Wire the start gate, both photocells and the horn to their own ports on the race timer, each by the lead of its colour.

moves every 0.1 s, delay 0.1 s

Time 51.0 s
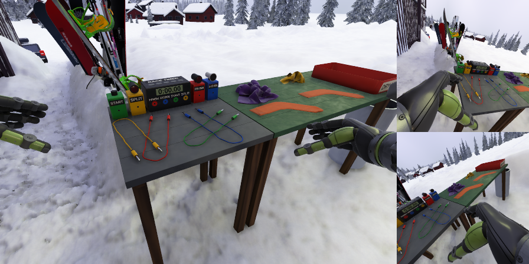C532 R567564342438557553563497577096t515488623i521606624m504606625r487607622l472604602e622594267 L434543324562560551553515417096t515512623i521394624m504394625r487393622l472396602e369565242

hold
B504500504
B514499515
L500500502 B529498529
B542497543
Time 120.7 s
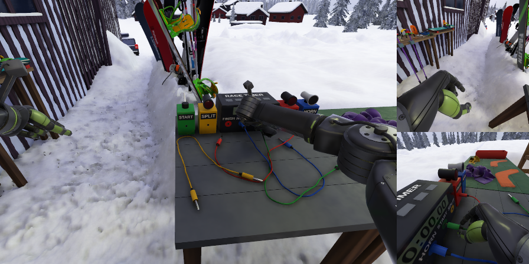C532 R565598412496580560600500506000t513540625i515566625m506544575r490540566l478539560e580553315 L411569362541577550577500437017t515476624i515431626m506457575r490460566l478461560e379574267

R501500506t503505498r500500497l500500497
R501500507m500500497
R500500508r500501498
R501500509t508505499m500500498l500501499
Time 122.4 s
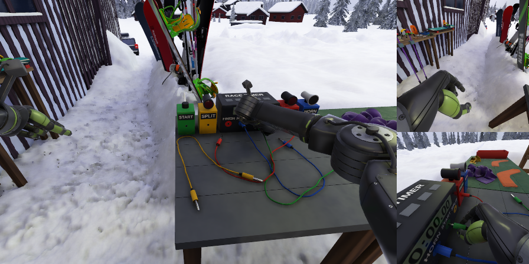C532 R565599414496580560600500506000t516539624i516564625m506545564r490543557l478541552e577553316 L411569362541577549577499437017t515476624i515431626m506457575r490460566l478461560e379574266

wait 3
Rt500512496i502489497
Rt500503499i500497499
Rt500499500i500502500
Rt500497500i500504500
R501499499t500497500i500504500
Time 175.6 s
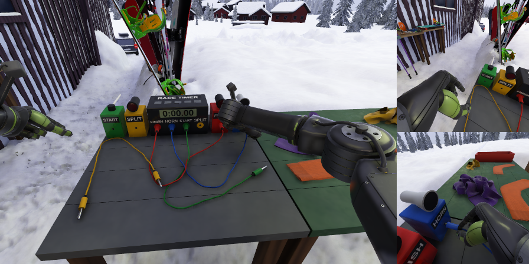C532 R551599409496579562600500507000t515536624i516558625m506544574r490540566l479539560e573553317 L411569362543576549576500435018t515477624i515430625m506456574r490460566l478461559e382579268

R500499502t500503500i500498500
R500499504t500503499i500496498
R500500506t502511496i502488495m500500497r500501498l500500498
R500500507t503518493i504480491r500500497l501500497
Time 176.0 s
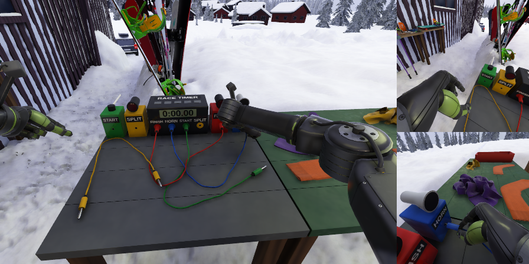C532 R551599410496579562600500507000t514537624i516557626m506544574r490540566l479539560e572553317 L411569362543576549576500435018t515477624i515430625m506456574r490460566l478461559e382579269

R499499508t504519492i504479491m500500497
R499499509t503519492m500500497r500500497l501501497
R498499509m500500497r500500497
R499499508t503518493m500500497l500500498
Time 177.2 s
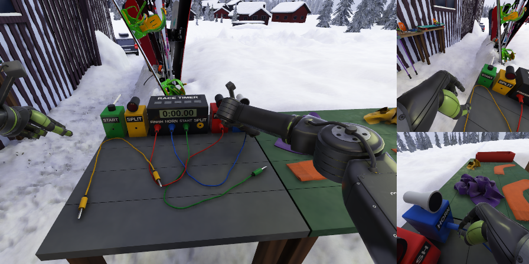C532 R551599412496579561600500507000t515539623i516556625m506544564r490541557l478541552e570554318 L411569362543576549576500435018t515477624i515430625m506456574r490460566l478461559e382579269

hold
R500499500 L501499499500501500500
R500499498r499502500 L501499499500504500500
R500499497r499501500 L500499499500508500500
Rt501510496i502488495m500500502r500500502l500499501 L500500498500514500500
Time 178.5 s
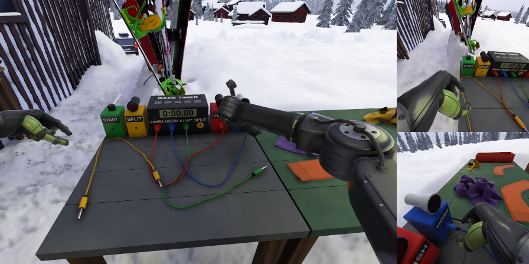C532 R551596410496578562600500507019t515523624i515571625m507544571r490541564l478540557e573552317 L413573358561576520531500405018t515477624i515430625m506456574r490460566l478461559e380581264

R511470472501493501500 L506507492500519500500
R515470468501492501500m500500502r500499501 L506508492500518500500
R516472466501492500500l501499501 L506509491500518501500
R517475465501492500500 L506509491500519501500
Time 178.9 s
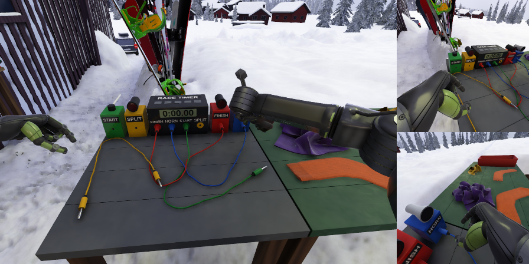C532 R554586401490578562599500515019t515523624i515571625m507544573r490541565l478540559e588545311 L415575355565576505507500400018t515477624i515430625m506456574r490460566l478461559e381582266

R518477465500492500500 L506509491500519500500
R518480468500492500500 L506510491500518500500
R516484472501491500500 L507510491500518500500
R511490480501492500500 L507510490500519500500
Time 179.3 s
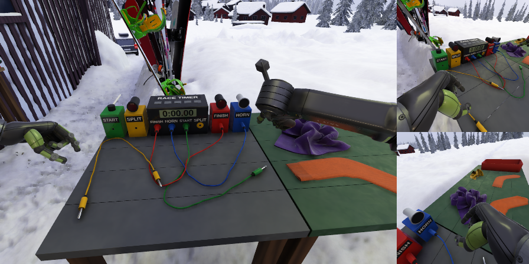C532 R561574385482577561596500528019t515523624i515571625m507544574r490540566l479539560e605541300 L417581350563576485476500403018t515477624i515430625m506456574r490460566l478461559e384583270

R507494487500495500500 L507511490500519501500
R503497494500497500500 L506511491500518501500
R501498498 L506511491500518500500
L506511491500519500500
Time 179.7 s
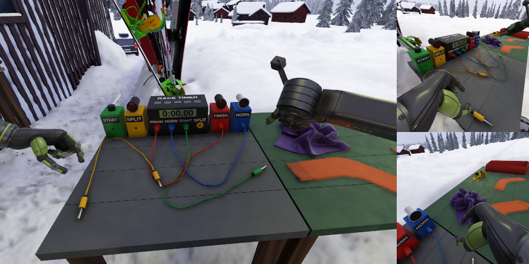C532 R564572379477576560593500536019t515523624i515570625m507544574r490540566l479539560e612542294 L420586346556577468450500413018t515477624i515430625m506456574r490460566l478461559e387583275

L506511490500519500500
L507511490500518500500e507495511
L507511491500518501500e505491510
L505510492500519501500e507489512
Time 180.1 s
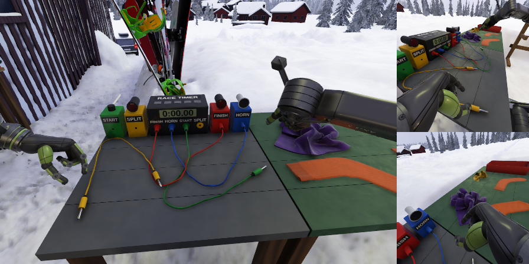C532 R564571378477576560593500536019t515523624i515570625m507544574r490540566l479539560e612542294 L422591341545576454428501430018t515477624i515430625m506456574r490460566l478461559e391582280

L505510492500519500500e509490513
L505511493500518500500e510491513
L505511493500518500500e510491512
L505509494500517500500e508487511
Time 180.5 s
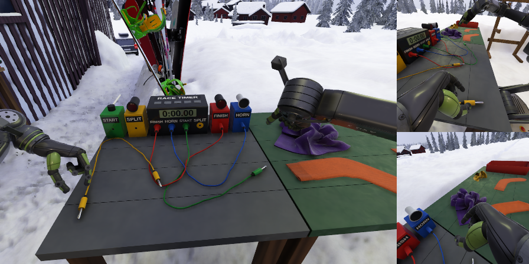C532 R564571378477576560593500536019t515523624i515570625m507544574r490540566l479539560e612542294 L423596338530577443412500453018t515477624i515430625m506456574r490460566l478461559e395578285

L504507495500514500500e505483509
L502506496500510500500e504487506
L501505496500506500500e502493504
L500503497500503500500
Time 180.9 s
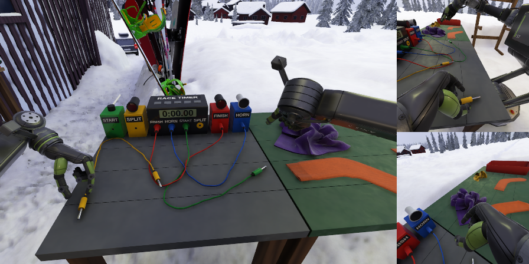C532 R564571378477576560593500536019t515523624i515570625m507544574r490540566l479539560e612542294 L424600336518576438404501473018t515477624i515430625m506456574r490460566l478461559e397572289

hold
hold
hold
L501500499t500498500i500503500
L502503499t500492498i501509498m500500499r500500499l501500499
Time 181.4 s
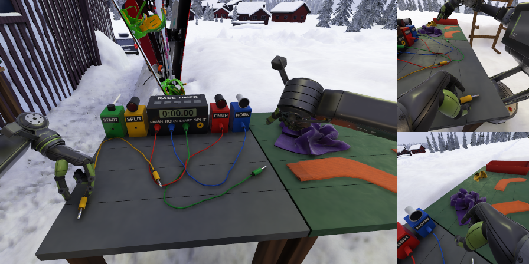C532 R564571378477576560593500536019t515523624i515570625m507544574r490540566l479539560e612542294 L424601335516576438403501475018t515477624i515430625m506456574r490460566l478461559e397571289

L502504498t500497500i500503500m500500501r500501500l501500500
L502504498t501491498i501509498m500500499r500500498l500500499
L502504498500500501500t500501500i500499500m500500501r500500501l500500501
L502505498t499503501i499498501
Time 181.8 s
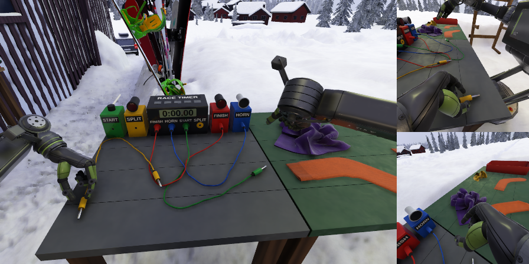C532 R564571378477576560593500536019t515523624i515570625m507544574r490540566l479539560e612542294 L425603335516576438403500475007t516469623i516438624m506456573r490460565l479461559e397573289

L501505498t500500501i500501500r500500501l501500500
L500505498t501490498i501511497m500500497r500500497l500500497
L500504499501500500500t500500501i500498500m500500501r499500500l500501500
L501504499m500500501r500500501l500500501
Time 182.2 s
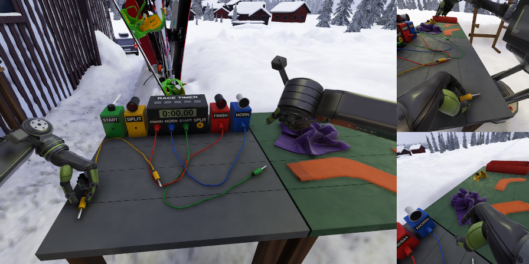C532 R564571378477576560593500536019t515523624i515570625m507544574r490540566l479539560e612542294 L425606335516576437403500475002t516466623i516442623m506456573r490460564l479461558e397574288

L501505498
L501505498t500503500i499497501
L500506499
L500507499t498502500
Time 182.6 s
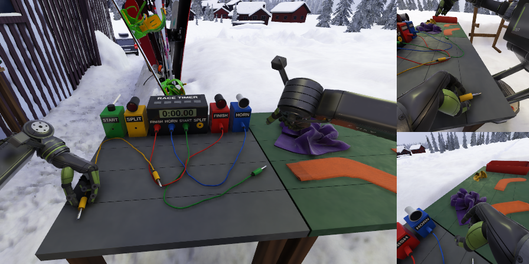C532 R564571378477576560593500536019t515523624i515570625m507544574r490540566l479539560e612542294 L426607335516577438403500475011t516472624i516435625m506456574r490460566l479461560e397575288

Lt498502500
L499507498
L499500499t497501500
Lt496501500i498497500
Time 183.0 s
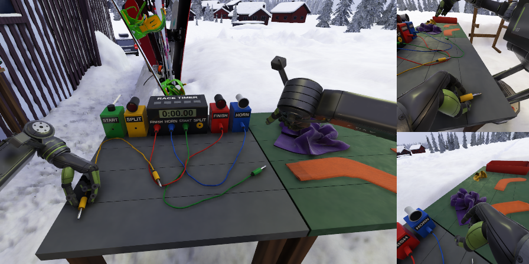C532 R564572379477576560593500536019t515523624i515570625m507544574r490540566l479539560e611542294 L426607335516577438403500476012t517473624i516436625m506456574r490460566l479461560e397575289

Li498497500
hold
hold
hold
L500503498
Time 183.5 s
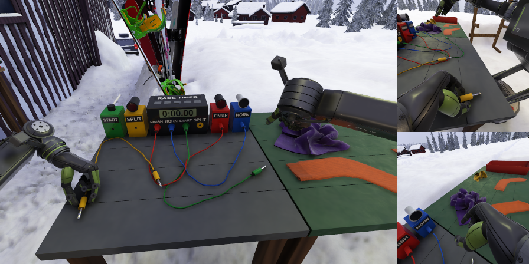C532 R564571379477576560593500536019t515523624i515570625m507544574r490540566l479539560e612542294 L426607335516577438403500475012t515473624i515434625m506456575r490460566l479461560e397575288

L500504498t499496501i500503501
Lt499496500
Lt500495500i501505500
Lt499493499i501507499
Li500507500
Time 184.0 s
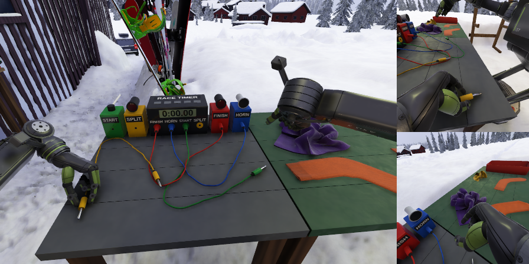C532 R564571379477576560593500536019t515523624i515570625m507544574r490540566l479539560e611542294 L426607335516577438403500475008t516469625i516437626m506456574r490460566l479461560e397575288

Li500506500
Lt499500500i500502500
Lt501490497i502511496m500500498r500500498l500500499
Lt502479492i504521490m500500497r500500497l500500497
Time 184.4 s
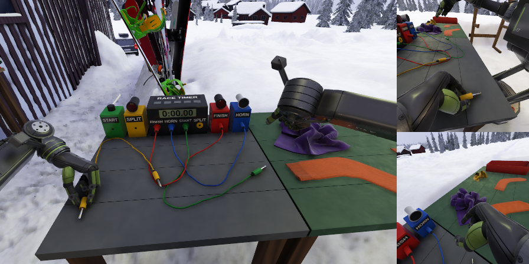C532 R564571379477576560593500536019t515523624i515570625m507544574r490540566l479539560e611542294 L426607335516577438403501475004t516467625i516440626m506456574r490460566l479461560e397575288

Lt502472488i505527486m500500497l501500497
Li503526487m500500497r500500497
L500499498i502527487m500500497r500500497l501499498
L501495498m500500497l500500498
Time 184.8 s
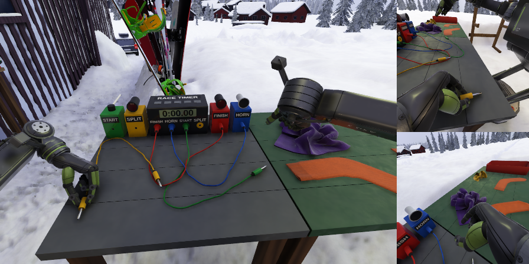C532 R564571379477576560593500536019t515523624i515570625m507544574r490540566l479539560e612542294 L426607335516577438403500475001t517465624i517442625m506456571r490460563l479461557e397575288

L507490500m500500497r500500497l500500498
L514488502t503481493i503520492m500500497l500500498
L522493504t502489497i501512496m500500497r500499497l500499498
L527501505m500500497r500499497l500499498
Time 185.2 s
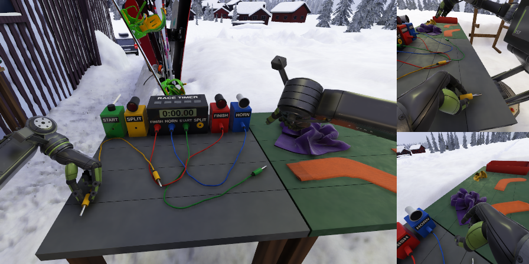C532 R564571378477576560593500536019t515523624i515570625m507544574r490540566l479539560e612542294 L430604335516577438403500475001t515465624i518442626m506456567r490460559l479460554e397574288

L522507504t503488496m500500497l500499498
L512508502m500499498r500499498
L505505500
L501501499
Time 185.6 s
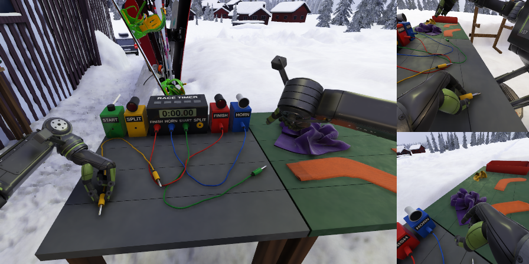C532 R564571378477576560593500536019t515523624i515570625m507544574r490540566l479539560e612542293 L438607337515577438403500476002t516466624i516442626m506455564r490459557l478459552e400576290

Lm500500499r499498499l500499499
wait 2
Lt501488496
L499500499
hold
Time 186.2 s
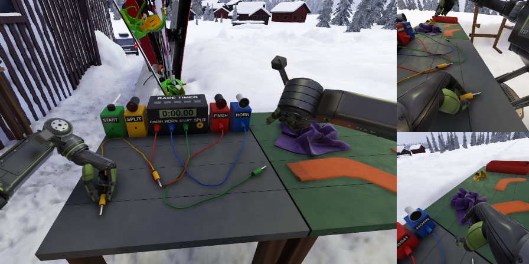C532 R564571378477576560593500536019t515523624i515570625m507544574r490540566l479539560e612542294 L438607337516577438403500475002t517466624i516442625m506455563r490457556l478458551e401577290

L499500499
Lt501485495i503515494
Lt501482494i503518493
Lt502479492i504520491
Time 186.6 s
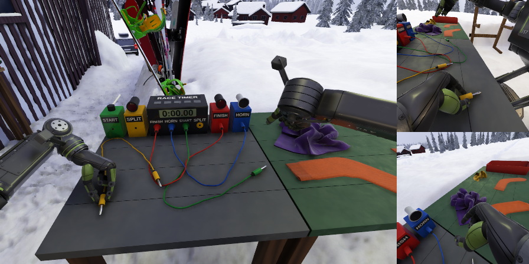C532 R564571378477576560593500536019t515523624i515570625m507544574r490540566l479539560e612542294 L437607337516577438403500475002t517466624i516442625m506455563r490457556l478458551e401577291

L500501499t501486495i502513495m500499499
L500503499t501484494i501516493
L500504499t500492498i498509497m500500501
Lt499500500i501500500m500501501
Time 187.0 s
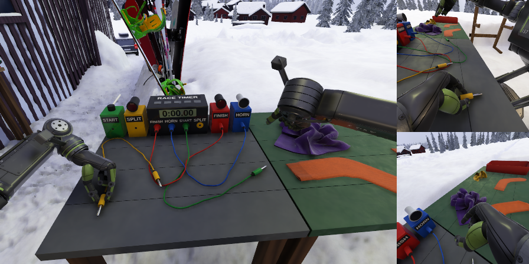C532 R564571378477576560593500536019t515523624i515570625m507544574r490540566l479539560e612542294 L437607337516577438403500475002t517465624i517442625m506454562r490457556l478458551e401577291

L499504499t500502500i501498500
Lt500504500i501496500
Lt498507500i499492500m500501503r500501502l500501501
Lt497508500i498491500m500500506r501503503l501503503
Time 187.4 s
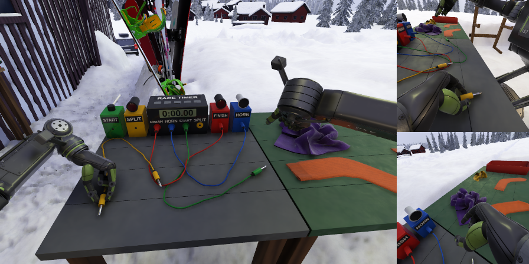C532 R564572379477576560593500536019t515523624i515570625m507544574r490540566l479539560e611542294 L437608337516577438403500476004t518467624i518441625m506455563r490457556l478458551e401577291

Lt496509501i497490501m500502507r500501505l500501504
Lt496508501i497490501m500500506r500501504l500501503
L500503498t495507501i497491502m500500505r499499505l501501506
L500505498t495507501i497491502r500501505
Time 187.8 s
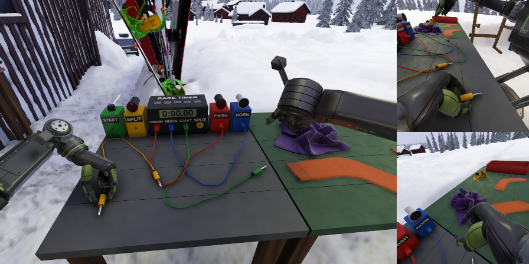C532 R564571379477576560593500536019t515523624i515570625m507544574r490540566l479539560e611542294 L437608337516577438403500476011t517472624i516436624m506457570r490459560l478460554e401577291

L500507498t497497500i499498501m500500503r500501504
L500509498t499487497i501507498m500500499r500501500l500499499
L500510498t500479494i502515495m500500497r500500497l501500497
Li502515495l501500497
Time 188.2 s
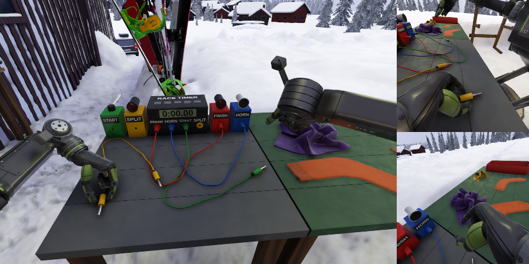C532 R564571379477576560593500536019t515523624i515570625m507544574r490540566l479539560e611542294 L437608337516577438403500475010t518472624i516436624m507457573r490460565l479461559e401577291

L498508497499500501500t499492498i501508498m500500497r500500497l501499497
Lt498498500i500503500m500500497r500500497l500500498
Lt497500500i499502500m500500497l500500498
L498504497t497503501i498499501m500500497r500499497l500500498
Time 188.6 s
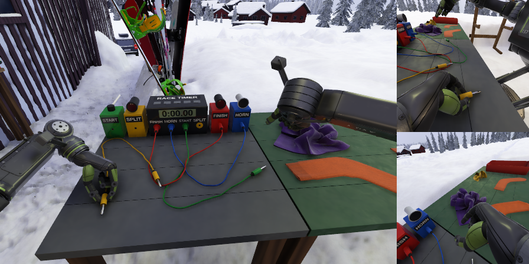C532 R564572379477576560593500536019t515523624i515570625m507544574r490540566l479539560e611542294 L438608337516577438403501475001t518464622i517439623m507456569r490460561l479460555e401577291

L498498497t497504501i498497501m500500497r500499498l500499499
L498495497t499501500i500499500m500500499r500499500
Lt501498499i501501499m500500502r500501501l500500501
L500497498t501504500i501499500m500500502r500500502l501501502
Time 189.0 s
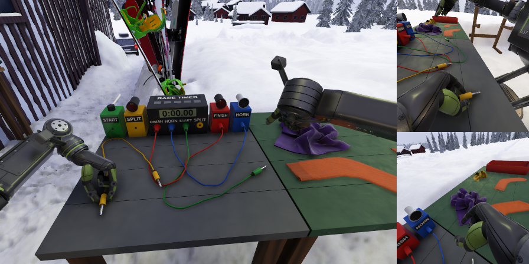C532 R564572379477576560593500536019t515523624i515570625m507544574r490540566l479539560e612542294 L438607337516576437403500475005t516467623i516437624m507456566r490459559l478460553e401577290

Lt500507501i500497501m500500502r500500504l500501504
L500499499t499508502i499495502m500500502
L500501499m500500506r500499503l500500504
L500503499t499503501i499497501r500500502l501500502
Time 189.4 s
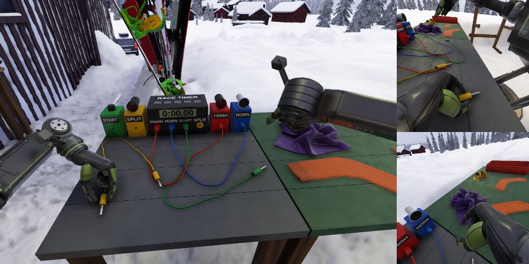C532 R564571378477576560593500536019t515523624i515570625m507544574r490540566l479539560e612542294 L438607336516576437403500475011t516472624i516435625m507457568r490459563l478461557e400577290

L500504499t499501500r500500502
Ll500500501
L500503499i499498500r500501501
Lt498501500
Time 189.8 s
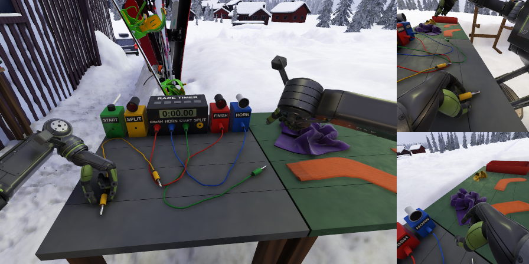C532 R564571378477576560593500536019t515523624i515570625m507544574r490540566l479539560e612542294 L437607337516577438403500476014t516474624i516433625m507457574r490459565l479461559e400577290

hold
Li498498500
L501503499t497501500i498497500
L502504500i498497501
L502505500t498495500i499502501r500500501
Lt498495500
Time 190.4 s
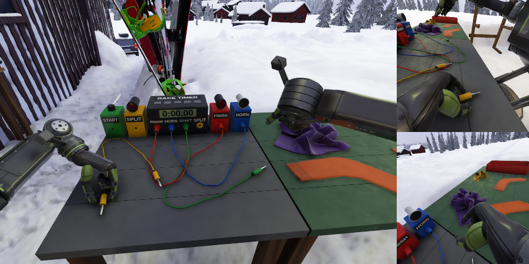C532 R564571379477576560593500536019t515523624i515570625m507544574r490540566l479539560e611542294 L438607337516576437403500476015t516476624i515434625m507456574r490460566l478461560e401577291

Li500503501
L500505499t498494500i500504500
Li500505500
Lt498494500i500506500
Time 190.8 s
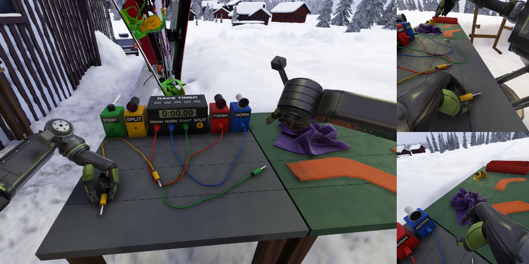C532 R564572379477576560593500536019t515523624i515570625m507544574r490540566l479539560e611542294 L438607337516577438403500476010t517472625i516438626m507456574r490460566l478461560e401577291

Lt498493500i500506500
Lt498493499i500507499
Lt498498499i500507499
Lt499488496i502514495r500499499l501500499
